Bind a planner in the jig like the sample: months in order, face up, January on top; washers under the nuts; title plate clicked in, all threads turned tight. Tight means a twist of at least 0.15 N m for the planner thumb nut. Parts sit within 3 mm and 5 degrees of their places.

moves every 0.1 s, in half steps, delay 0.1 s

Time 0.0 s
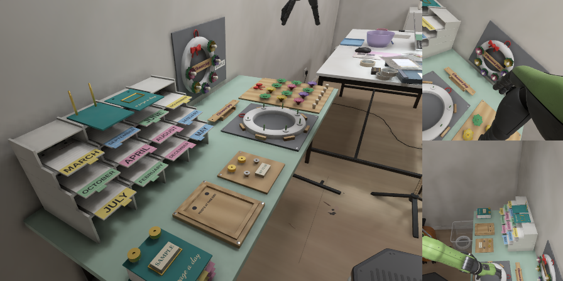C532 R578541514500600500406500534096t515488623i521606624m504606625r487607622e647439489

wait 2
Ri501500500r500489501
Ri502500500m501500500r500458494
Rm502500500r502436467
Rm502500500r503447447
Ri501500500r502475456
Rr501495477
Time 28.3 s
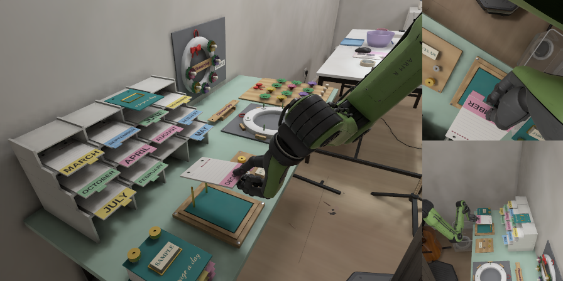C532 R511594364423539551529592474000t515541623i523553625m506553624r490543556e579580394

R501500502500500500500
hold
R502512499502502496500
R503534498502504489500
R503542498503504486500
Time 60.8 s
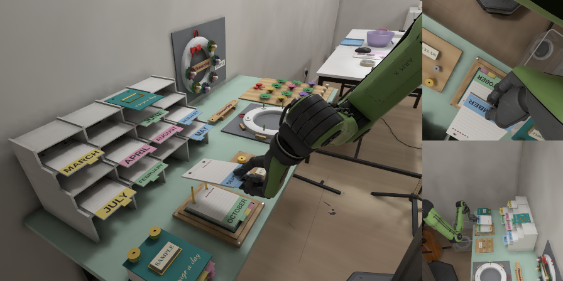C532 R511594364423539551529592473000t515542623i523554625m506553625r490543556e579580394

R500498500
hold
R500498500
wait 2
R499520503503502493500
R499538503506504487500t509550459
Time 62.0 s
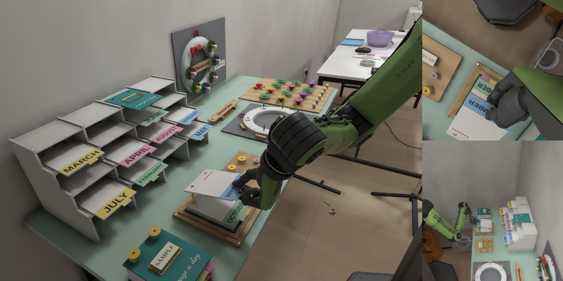C532 R510604365429546553540589477000t515542623i523554625m506553625r490543556e579581391

R500546500499500496500
R500548500498500497500
R503542498498500497500
R503526498
hold
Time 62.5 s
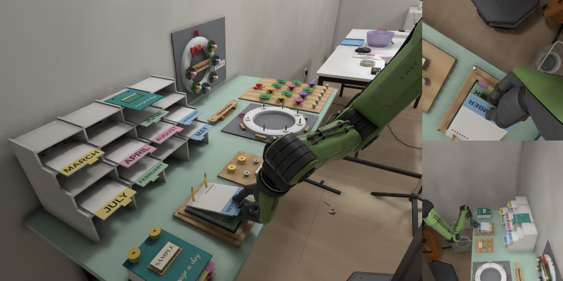C532 R511615365430549553543587476000t515542623i523554625m506553625r490543556e582583390

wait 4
R501502497499500498500
hold
hold
R501500497
hold
R501500497500500500500t506541474i495477488m498477485
Rt501516494i498492497m499492496
Rt500499500i500501500m500501500
Rt500498500i500502500m500502500
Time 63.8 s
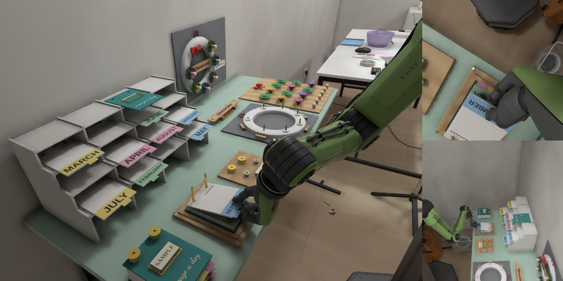C532 R511615365430549553543587476000t515540624i523555625m506554625r490543556e582583390

Rt500498499i500503500m500503500
Rt500497499i500504500m500503500
Rt500491500i500508500m500508500r500498504
Rt500493501m500506500r500499505
Ri500504500r500499505
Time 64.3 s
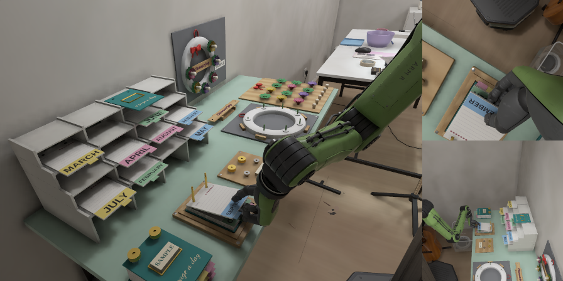C532 R511615365431549553543587476014t515532623i523563625m506560625r490541559e582583390

Ri500499500m500504501r500499506
R502502499500500500500m500504501
R514504493498500497500m500505501r500499504
R531506484497500495500
R540510478494498494500m501507501
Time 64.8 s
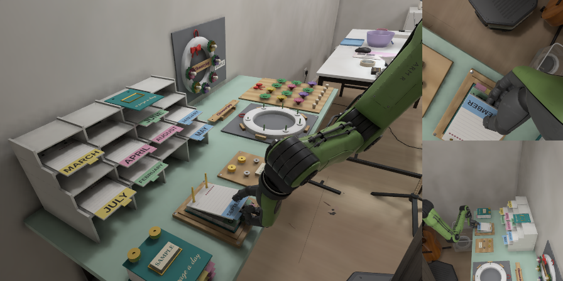C532 R514616363431551552545586475016t515531624i523562625m506562625r490540566e584584389

R540504478494498494500m501504501
R527466487496496501500m500499500
R504432495498492508500m500497500
R458434499503486515500
R414452497505484518500m500498500
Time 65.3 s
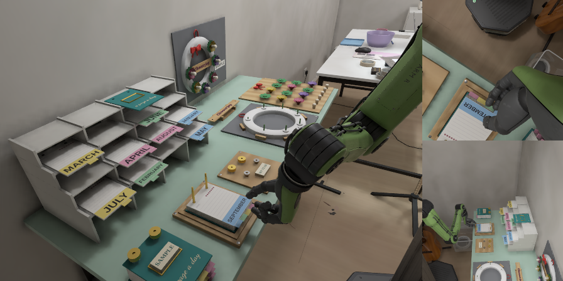C532 R516606359426549545543587476017t515531624i523562625m507563625r490540566e584584389

R389468495506484516500
R383474494506482513500
R382472497506484513500
R389470499506484513500
R407472502507486510500
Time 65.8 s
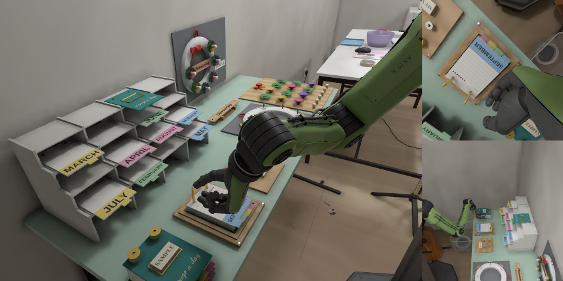C532 R484597358414537536534593487016t515531624i523562625m506562625r490540566e567576384

R431476505506490508500
R462486504
hold
hold
hold
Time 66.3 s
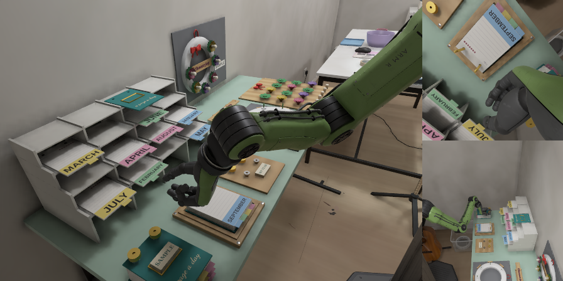C532 R475594358411533533531594491016t515531624i523562625m506562625r490540566e563573383

B500500499
B500500489
B500500472
R501500502 B500500455
R501500504 B500500444
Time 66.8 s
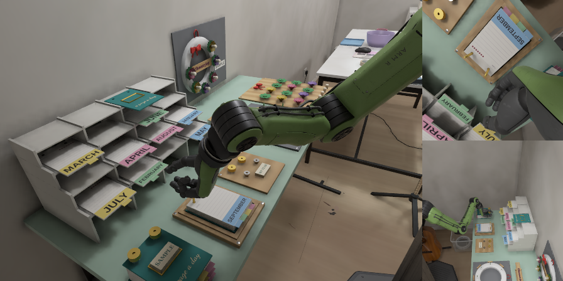C532 R476594372414533539531594488016t515531624i523562625m506562625r490540566e566573390

B500500441
B500500446
B500500459
B500500478
R501498497
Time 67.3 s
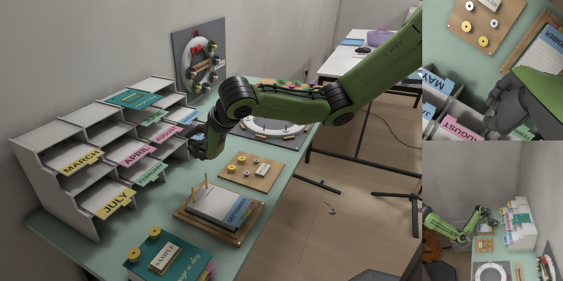C532 R483594403422533554528595483016t515531624i523562625m506562625r490540566e574573405

R499498496
hold
R500500500
hold
hold
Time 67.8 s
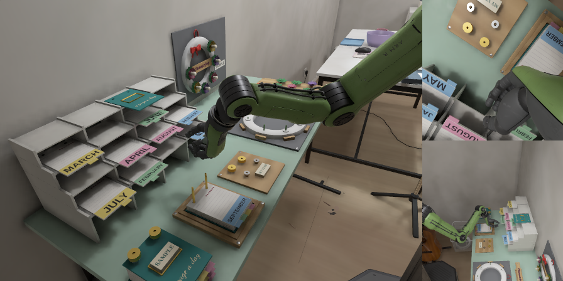C532 R482594402422533553528594483016t515531624i523562625m506562625r490540566e574573404

R472512523503502501500
R445522547504502499500
R435516550504502499500
R438506544
R448500534
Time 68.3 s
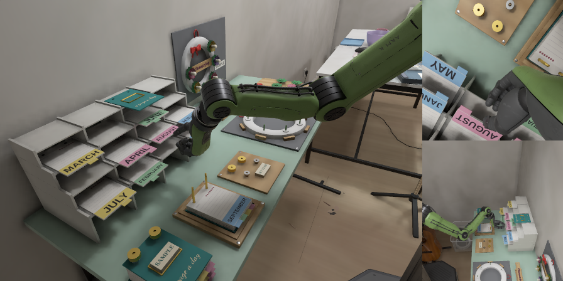C532 R469597412423531556528595485016t515531624i523562625m506562625r490540566e566567403

R462498526500500500500
R480498513
R493500504
R500500500
hold
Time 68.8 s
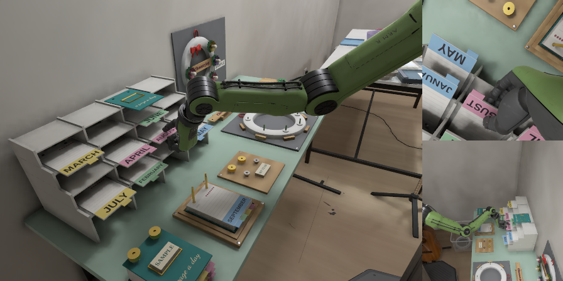C532 R464597416423531556528595485016t515531624i523562625m506562625r490540566e562564402

R502500499500500500500
hold
R501500502
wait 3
Rt500504500i500496500m500495500
hold
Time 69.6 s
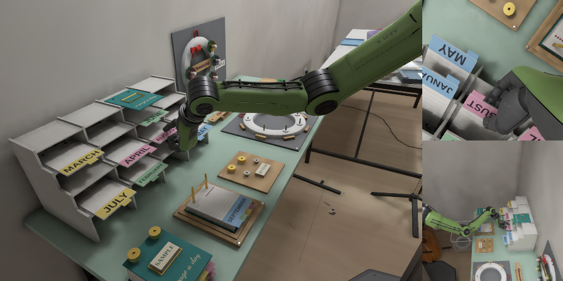C532 R464597416423531556528595486016t515531624i523562625m506562625r490540566e562564402

Ri500496500m500495500
Rt500504500i500495500m500494500
Rm500495500
Rt500504500i500495500m500494500
Rt500504500i500495500m500498499
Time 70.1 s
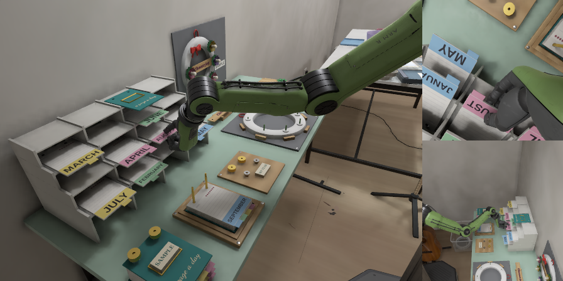C532 R464597416423531556528595486003t515537624i523555626m507554626r490540566e562564402

Rt501510497i499495498m499494497
Rt504533483i496485492m498484490r500501498
Rt509550463i494475484m497474481r500500497
R507486496502500499500t510552457i494471481m497471478
R518464488503500498500t510550459i495470482m497470478r500500497
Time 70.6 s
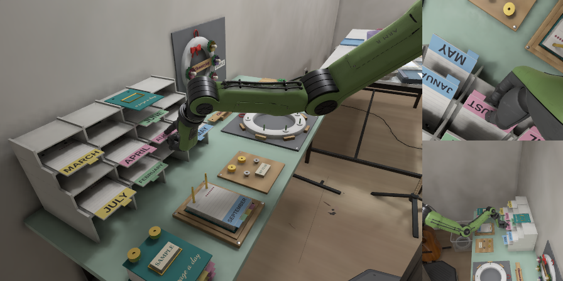C532 R464596416423531556528595486000t515541623i522554625m506553625r490540564e562564403

R542458472503500498500t510549460r500500497
R575474454
R601482442497500499500i493470481m497470477r500501497
R609472440496502501500
R599462453494506502500
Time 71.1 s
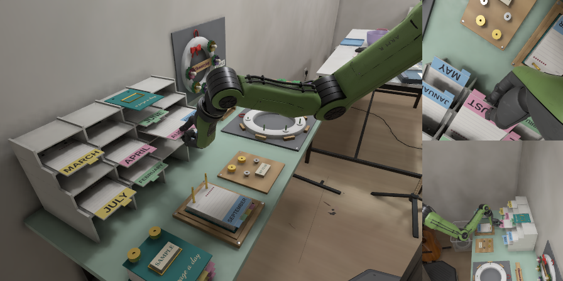C532 R483588405423532556529595486000t516541623i523554625m506553625r490541560e573572406

R580460476495510503500t509549460r500501497
R553468493496512505500
R524484501
hold
hold
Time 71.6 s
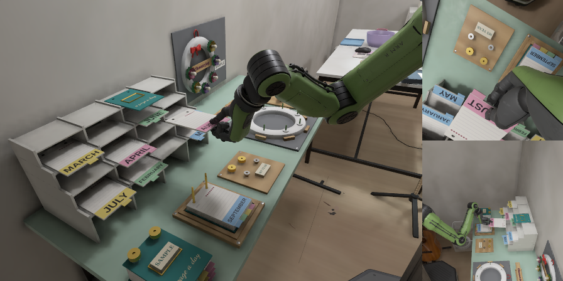C532 R498581400426532559525595481000t516541623i523554625m506553625r490542556e577574408

hold
hold
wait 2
R497498499
hold
hold
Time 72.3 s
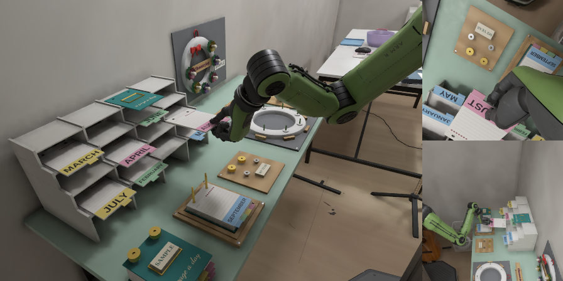C532 R498581400426532559525595481000t516541623i523554625m506553625r490542556e577574408

hold
B500500505
B500500518
Rt508549461r500501500 B500500537
R501500497 B500500552
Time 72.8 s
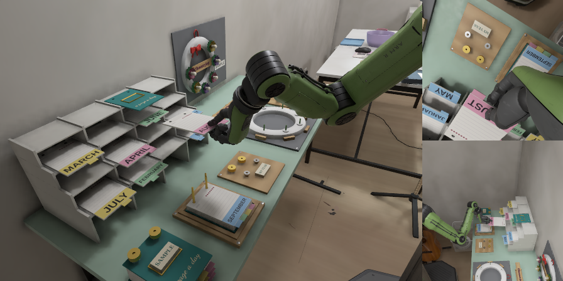C532 R495581392423532555526595482000t516541623i523554625m506553625r490542556e574574404

R499500496 B500500559
B500500558
B500500549
B500500535
R501498502 B500500516
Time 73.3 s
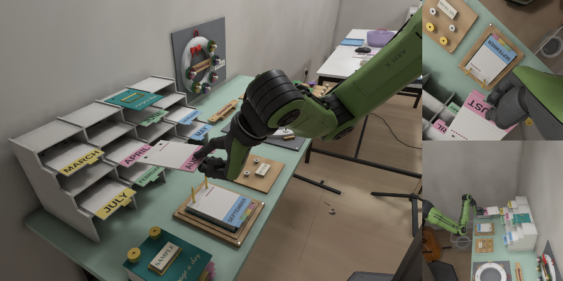C532 R490581359414532539530595487000t515541623i523554625m506553625r490543556e565574387

R502500503
hold
hold
R499498498
hold
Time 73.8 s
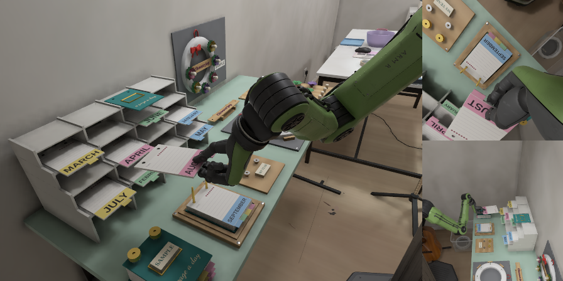C532 R490581359414532539530595488000t515541623i523554625m506553625r490543556e565574387

hold
hold
R525518505497506499500
R553538511493514497500
R572548517492518498500
R577548521492520498500
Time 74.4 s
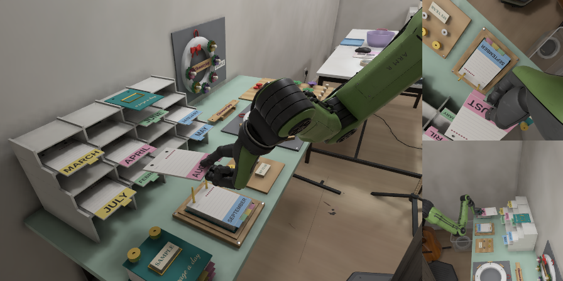C532 R498586361417534543530594482000t515541623i523554625m506553625r490543556e571577391

R565538519493518497500
R548526514494514499500
R526516507497508499500
Rt508548462i493470481
hold
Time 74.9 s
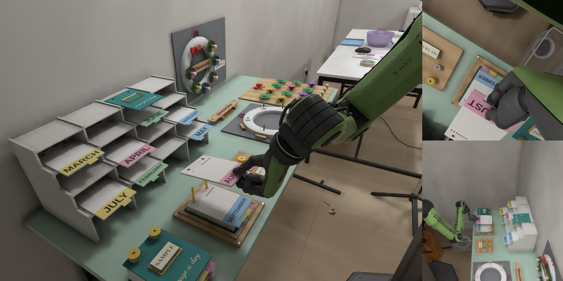C532 R511594365423538551528592474000t515541623i523554625m506553625r490543556e579579396

hold
hold
hold
R501500497500500500500
hold
hold
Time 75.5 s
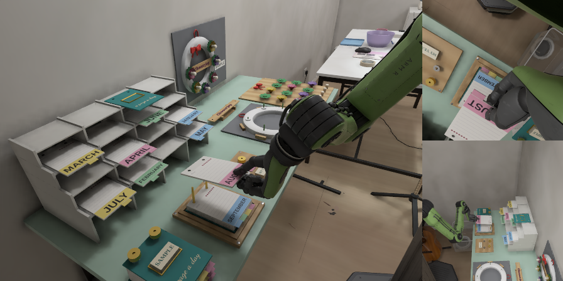C532 R511594364423539551529592474000t515541623i523553625m506553625r490543556e579580395

hold
R501524502505500489500
R503546501508500483500
R502542499508498483500
R499530498506498487500
R500530500
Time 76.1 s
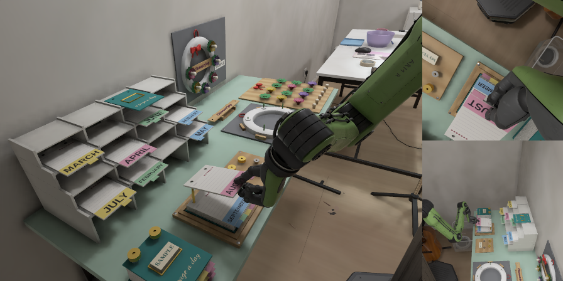C532 R511602365427544552539589478000t515541623i523553625m506553625r490543556e579581391

R500536500499500496500
R500546500499500496500
R500550500498500497500
R502532499
R502510499
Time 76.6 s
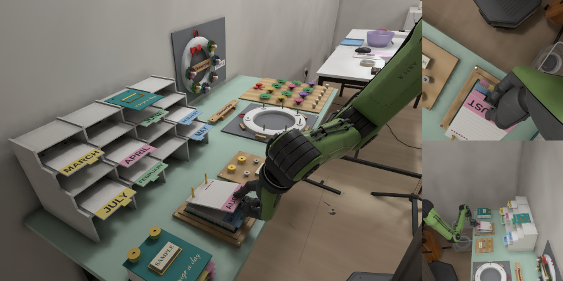C532 R511614365429548552543588478000t515541623i523553625m506553625r490543556e582582391

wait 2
Rt504540475i495476487m497476484
Rt501515494i498491496m499491495
Rt500499500i500501500m500501500
Rt500498500i500502500m500502500
Rt500498500i500503500m500503500
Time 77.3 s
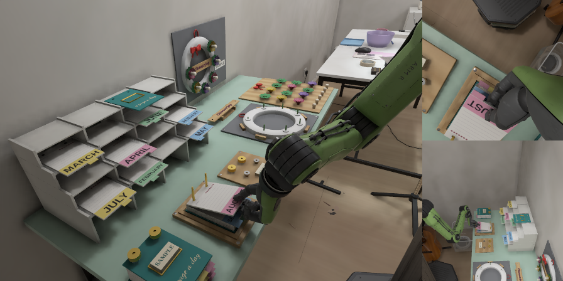C532 R511614365429548552543588478001t515539624i523555625m506554626r490543556e583582391

Rt500497500i500504500m500504500
Rt500493500i500507500m500508499r500498504
Rt500494501m500506500r500497506
Rm500504500r500497507
Ri501501500r500499506
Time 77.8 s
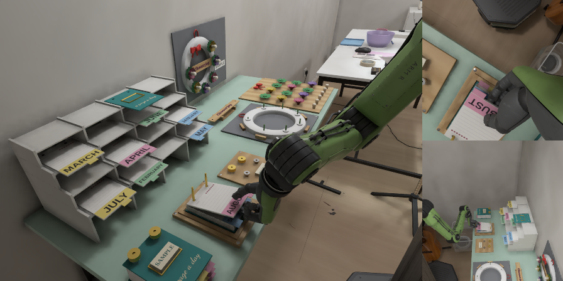C532 R511614365429548552543588478015t515532624i523563625m506562625r490541561e583582391

R502500499
R515504490498500497500
R530508480496498493500r500500501
R539504476494498492500
R540494478494498494500i500499500
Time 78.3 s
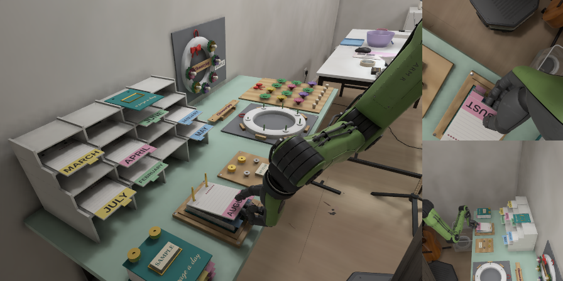C532 R516615362430551550546586476016t515531624i524563625m506563625r490540565e586584389

R524460489496494505500
R496428498499488513500
R447434497503484515500
R400456490506482513500
R377468486509482511500
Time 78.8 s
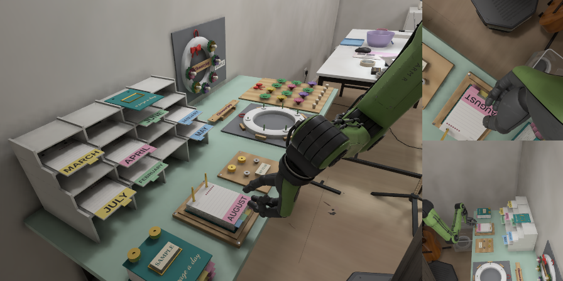C532 R512602359422546543541589480016t515531624i524562625m506563625r490540566e579582389

R376472487508482509500
R375478489507482507500
R374484495508482504500
R374496498508480504500
R374510502508480504500
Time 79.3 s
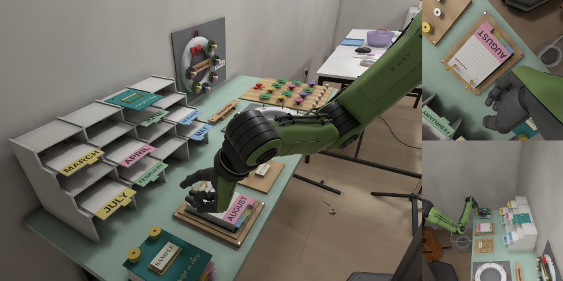C532 R473596356412537531538592495016t515531624i524562625m506563625r490540566e561572379

R389526507504484502500
R407538509503486501500
R433546508500490500500
R452546508
R460532505497498499500
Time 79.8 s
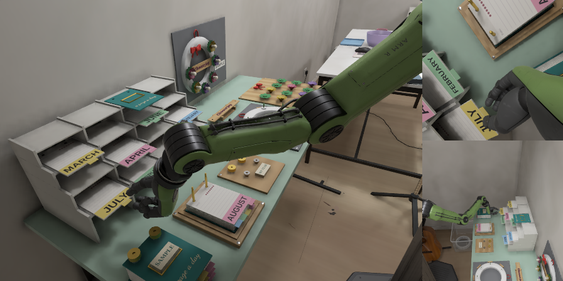C532 R451605358410536523537593501016t515531624i524562625m506563625r490540566e550562370

R460516505497498499500
R466506503497498499500
R476500504
R488498503
hold
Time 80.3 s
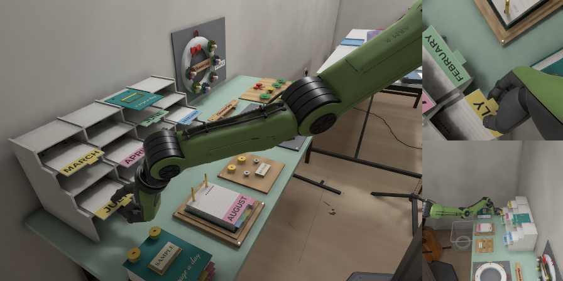C532 R442608360409537520538593499016t515531624i524562625m506563625r490540566e543554365

hold
R501500497t500504500i500496500m500495500
Rt500505500i500495500
Rt500505500i500495500m500494500
R500500500t500505500i500495500m500494500
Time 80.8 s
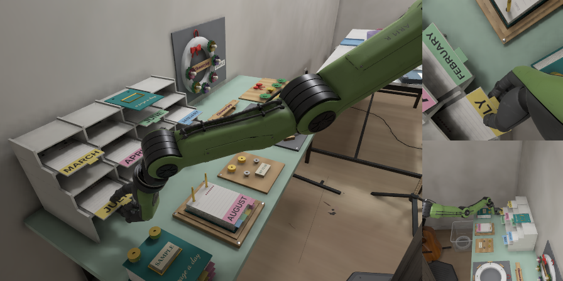C532 R442608360409537520538593499006t515536624i524557625m506557626r490540566e543554365

Rt500505500i500495500m500494500
Rt500505500i500495500m500494500
Rt501511496i498494498m499494497
Rt504534482i495484492m498484490r500501498
Rt509551462i493474484m497476481r500500497
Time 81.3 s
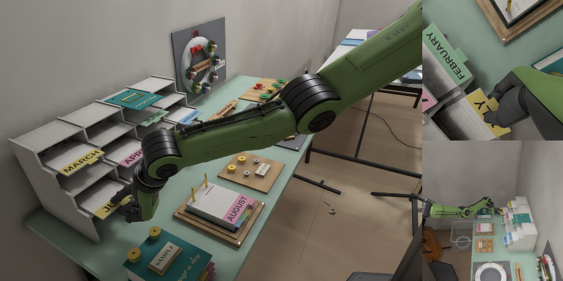C532 R442608360409537520538593499000t515540624i522554625m507553626r490540565e543554365

Rt511553456i494471482m497473479
R502496499t510552457i495469481m496471478r500500497
R507478496501500502500t509550458r500500497
R515458490503498505500
R543460474502498506500r500501497
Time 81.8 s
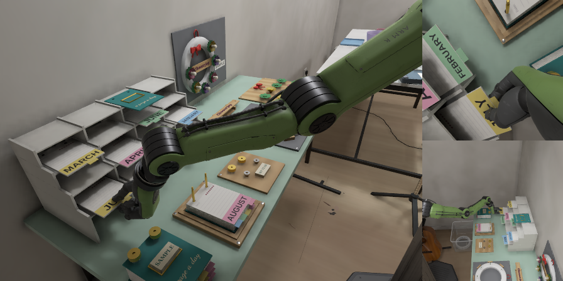C532 R443603359409535520536593501000t516542623i523554625m506553625r490540561e545557368

R572470459498500504500
R594478447494500502500
R608478445493500500500t509550459r500501498
R616478468493502500500
R620482499495504503500
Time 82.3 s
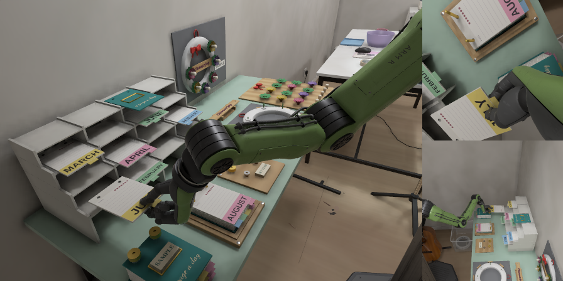C532 R469596346408535519535594496000t516542623i523554625m506553625r490542557e561572375

R619496534499504506500r500501498
R615512558503502508500
R614518566503502508500
R610516564502500506500
R595510552501498504500
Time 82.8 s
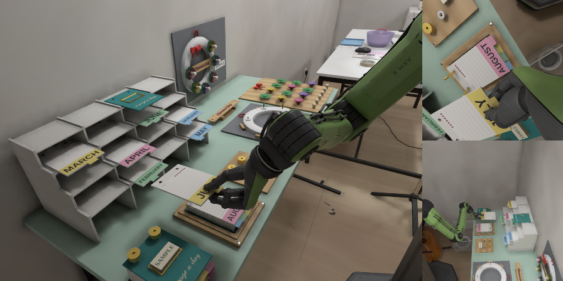C532 R501598360406529520529596496000t516542623i523554625m506553625r490543555e582579401

R573504538499498503500
R539502519
hold
R500500500
hold
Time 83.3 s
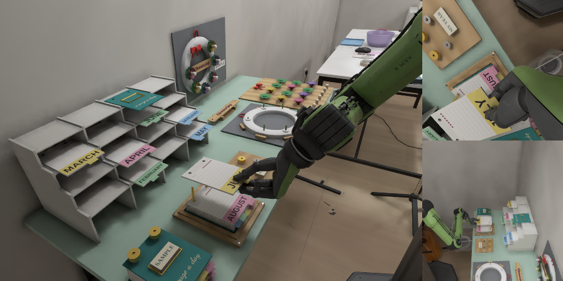C532 R511598365406528519528596496000t516542623i523554625m506553625r490543555e588577410

R501504502502500499500
R503520501504500492500
R503534498507500488500t508550460
R502534499505500489500
R500524500
